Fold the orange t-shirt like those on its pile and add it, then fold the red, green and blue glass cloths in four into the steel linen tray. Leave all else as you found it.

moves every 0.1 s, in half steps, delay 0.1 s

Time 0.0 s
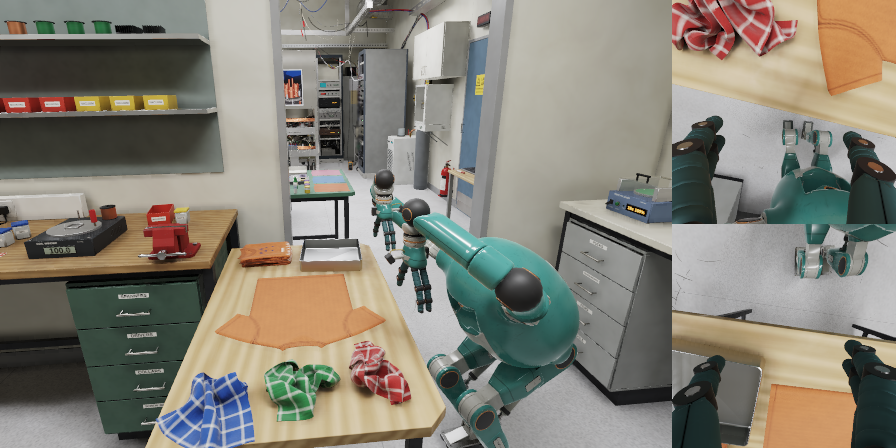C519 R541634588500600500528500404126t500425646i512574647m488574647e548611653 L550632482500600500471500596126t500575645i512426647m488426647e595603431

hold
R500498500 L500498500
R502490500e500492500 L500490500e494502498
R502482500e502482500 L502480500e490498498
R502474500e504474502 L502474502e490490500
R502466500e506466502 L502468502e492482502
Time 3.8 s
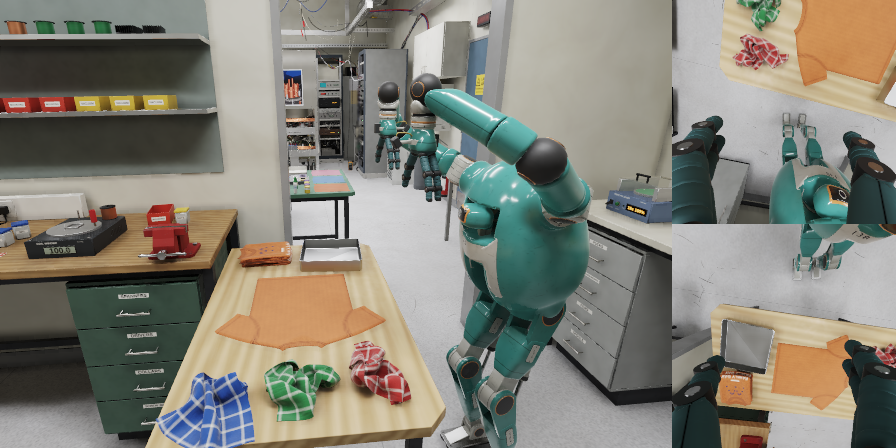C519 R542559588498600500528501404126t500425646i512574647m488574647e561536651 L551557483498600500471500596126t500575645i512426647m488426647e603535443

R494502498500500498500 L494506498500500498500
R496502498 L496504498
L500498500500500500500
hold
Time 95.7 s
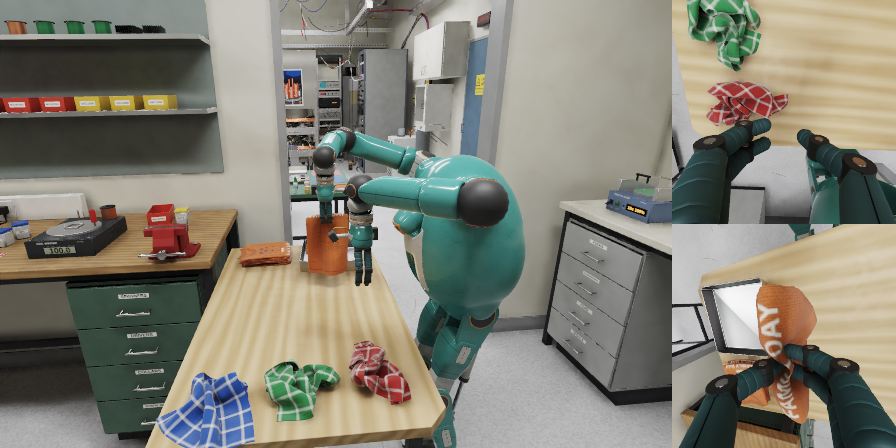C519 R489604563501595531498531405000t500494642i512508644m488509645e505543617 L514614472500600500490500599028t500523646i512478647m488478647e567551421

hold
hold
R502500500500498500500
hold
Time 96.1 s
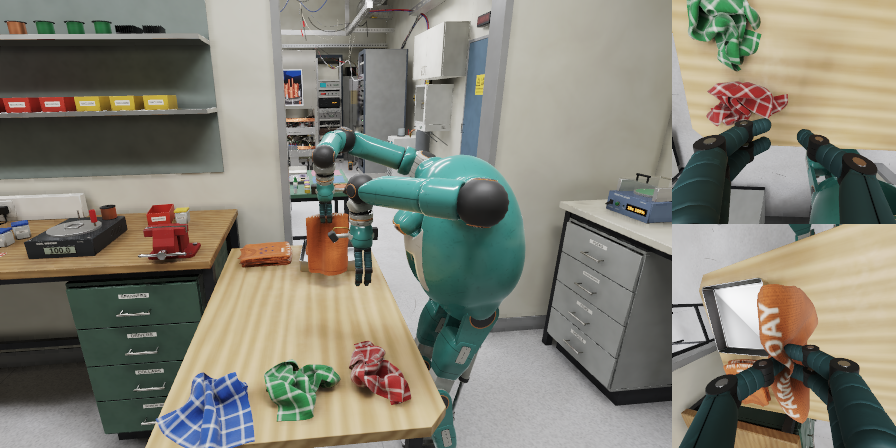C519 R489604563501595531498531405000t500494642i512508644m488509645e505543617 L514614472500600500490500599028t500523646i512478647m488478647e567551421

hold
hold
hold
hold
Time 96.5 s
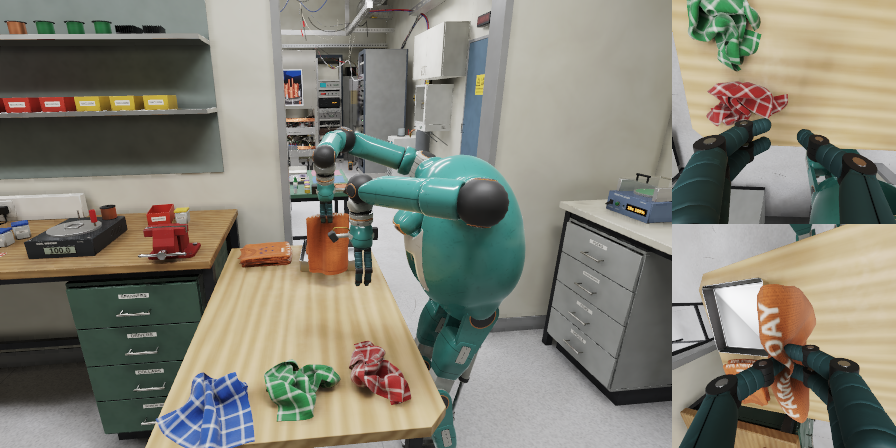C519 R490604563500595531499531405000t500494642i512508644m488509645e505543617 L514614472500600500490500599028t500523646i512478647m488478647e567551421

hold
hold
hold
hold
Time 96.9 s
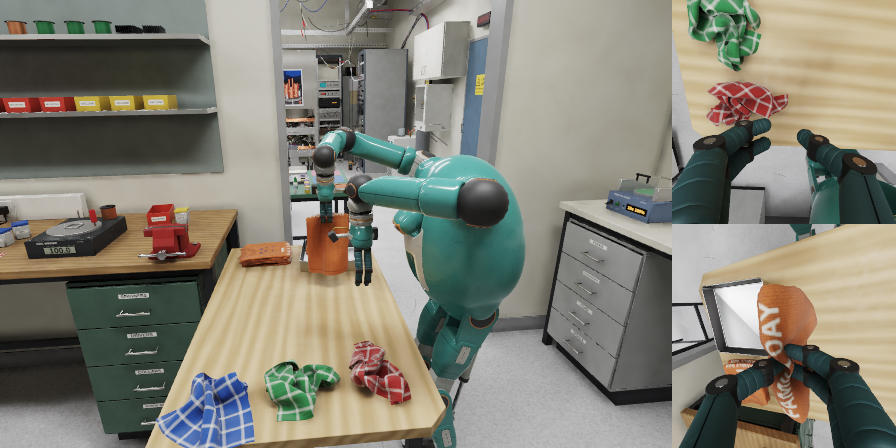C519 R490604563500595531499531405000t500494642i512508644m488509645e505543617 L514614472500600500490500599028t500523646i512478647m488478647e567551421

hold
hold
hold
hold
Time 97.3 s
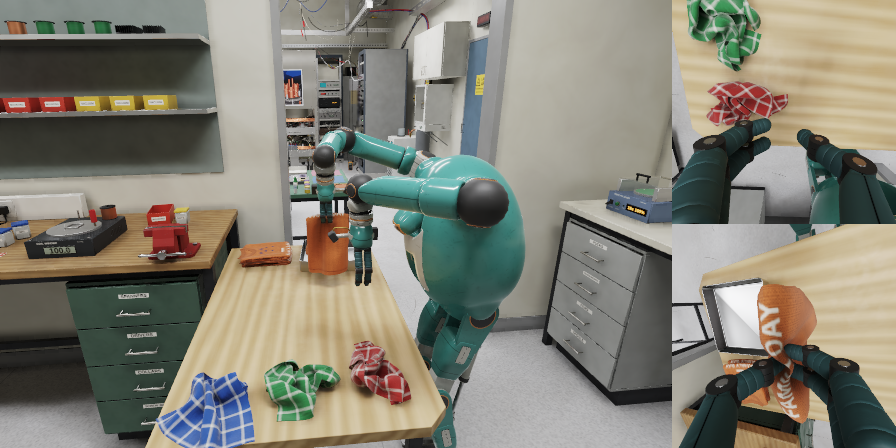C519 R490604563500595531499531405000t500494642i512508644m488509645e505543617 L514614472500600500490500599028t500523646i512478647m488478647e567551421

R496494504502490502500e506482499
R491490509504478502500e510470499
R491488511504472502500e510474503
R491492511504472500500
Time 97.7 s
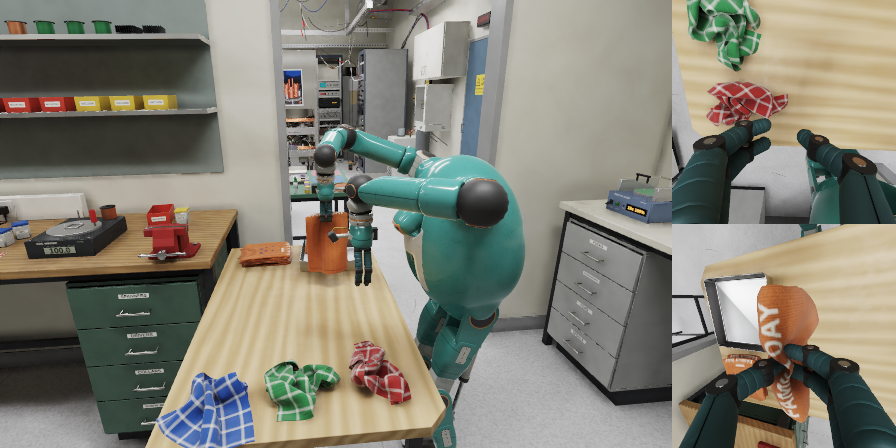C519 R488603564497595532506532406000t500494642i512508644m488508645e506539617 L514614472500600500490500599028t500523646i512478647m488478647e567551421

R489490513504472502500i500481490
R489492513504474502500
R489492513504474502500
R489490513504472500500
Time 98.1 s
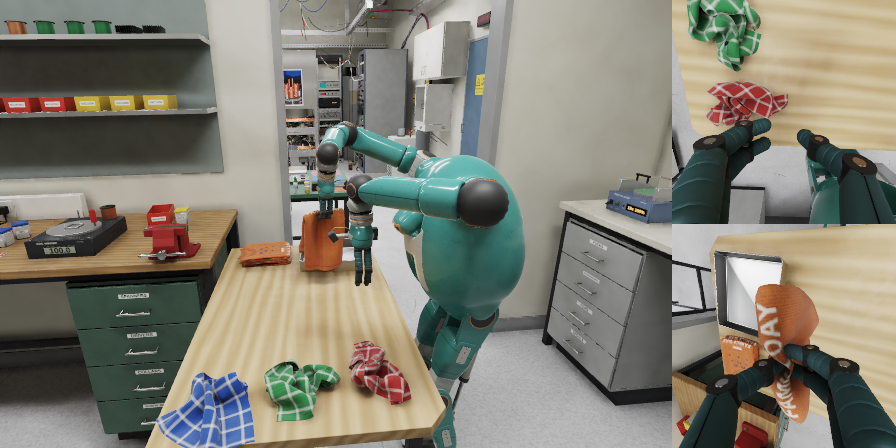C519 R486601566489594533525535410000t500494642i512507644m488508644e507538620 L514614472500600500490500599028t500523646i512478647m488478647e567551421

R489490513504472500500
R489492513506472503500
R487494513506474503500
R486494515504474502500
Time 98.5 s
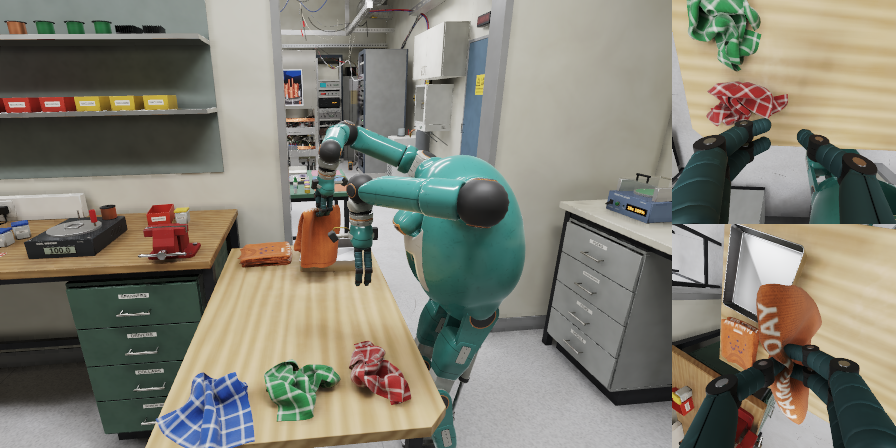C519 R483599569481592533542538418000t500494642i512507644m488508644e508537623 L514614472500600500490500599028t500523646i512478647m488478647e567551421

R486494515504472500500
R486496515504472500500m500480490e508492521
R486496515504474502500
R486496515504474502500
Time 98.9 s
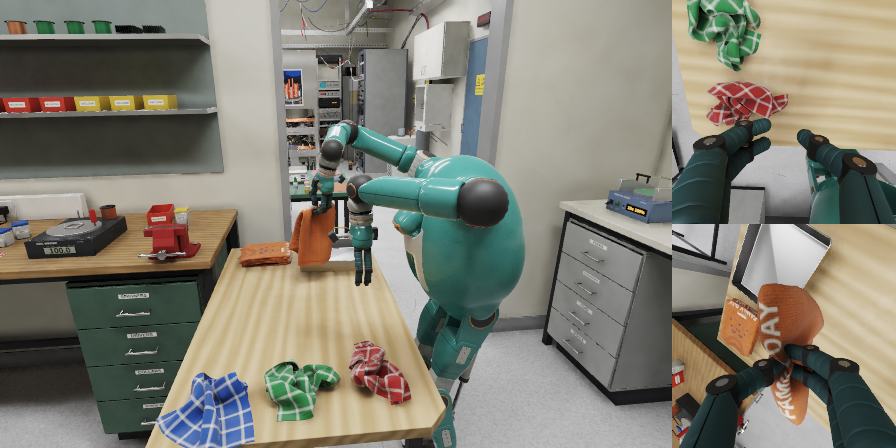C519 R480598572474591531558541429000t500494642i512507644m488508644e509536627 L514614472500600500490500599028t500523646i512478647m488478647e567551421

R486498517504472504500
R486498517503470506500
R484496518503470508500
R484496518503470508500
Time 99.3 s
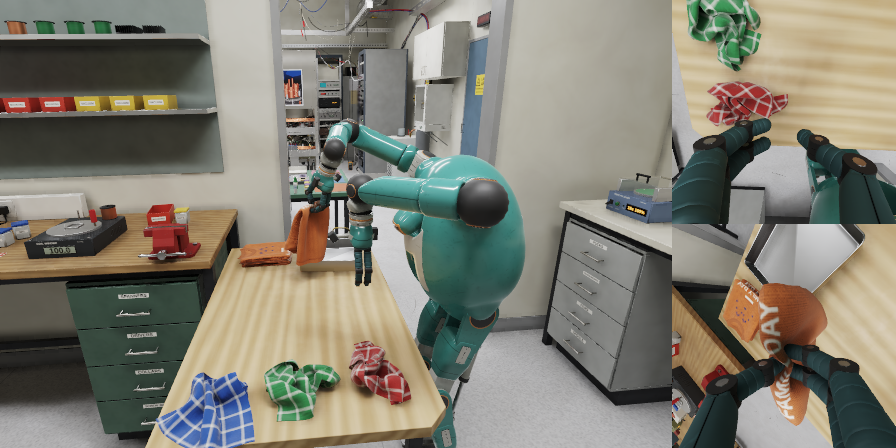C519 R477597575465590527570544444000t500494642i512507644m488508645e510536632 L514614472500600500490500599028t500523646i512478647m488478647e567551421

R484498516501470506500
R484500518501470506500
R482498520503470508500
R482498520503470508500
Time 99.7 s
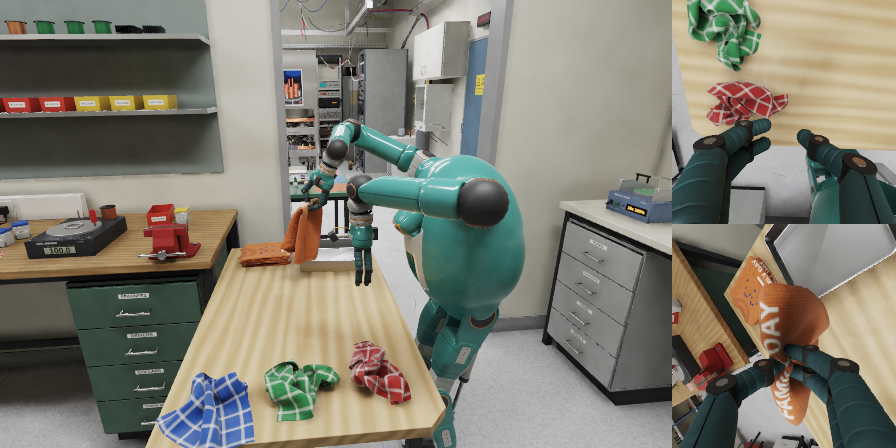C519 R473597579455587520578549461000t500494642i512507644m488508645e513537640 L514614472500600500490500599028t500523646i512478647m488478647e567551421

R482498520503470508500
R482500520503470508500
R480500520501470506500
R480498522501470506500
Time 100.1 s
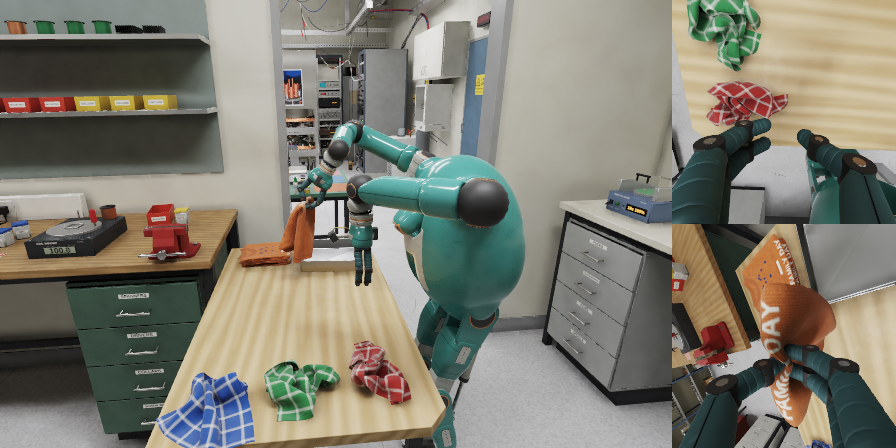C519 R469596583446584511581555480000t500494642i512507644m488508645e516539649 L514614472500600500490500599028t500523646i512478647m488478647e567551421

R480498522503470508500
R480500522503468508500
R480500522501470508500
R480500522501472508500
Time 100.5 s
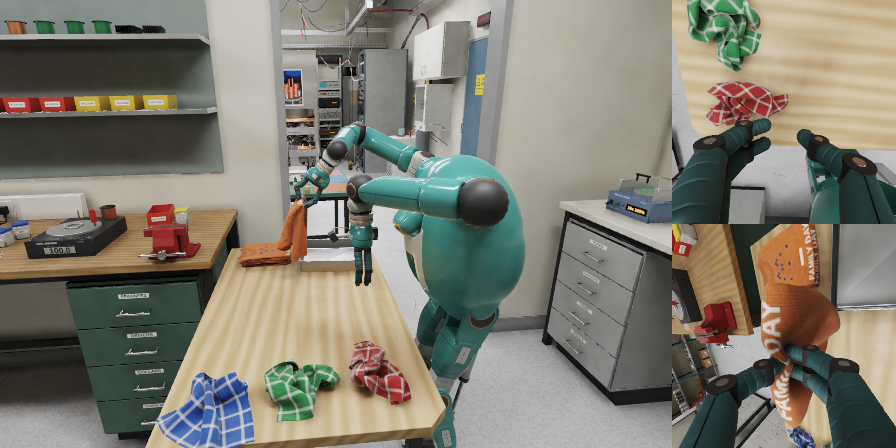C519 R465596587441581499581559500000t500494642i512507644m488508645e522541659 L514614472500600500490500599028t500523646i512478647m488478647e567551421

R487498513502482504500
hold
hold
R500500500
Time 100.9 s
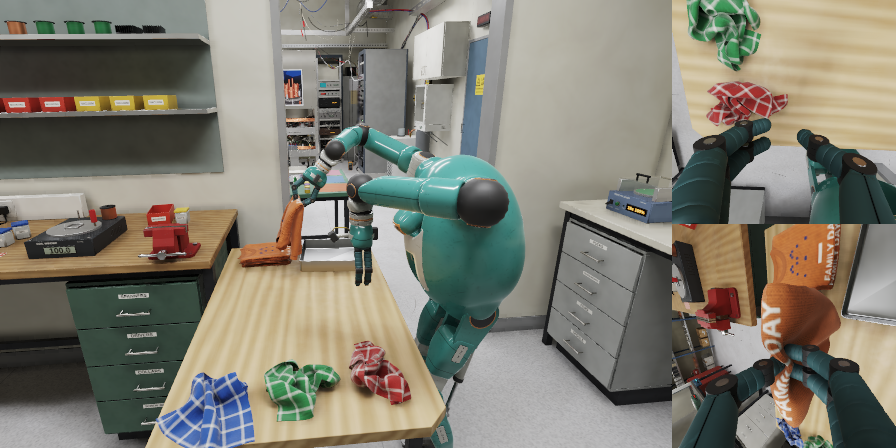C519 R462596590439579492578562511000t500494642i512507644m488508645e525543664 L514614472500600500490500599028t500523646i512478647m488478647e567551421

hold
hold
B501496500
B502490500
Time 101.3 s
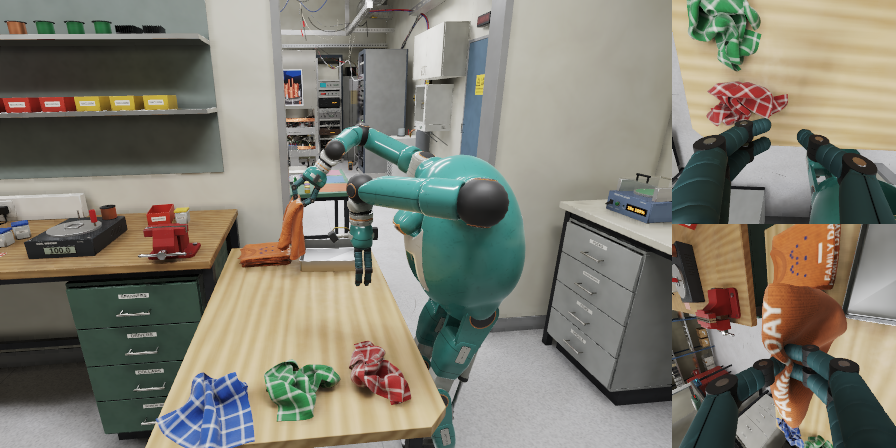C519 R462596590439579492578562511000t500494642i512507644m488508645e525543664 L514614472500600500490500599028t500523646i512478647m488478647e567551421

B503483500
B503478501
B504473501
B505469501
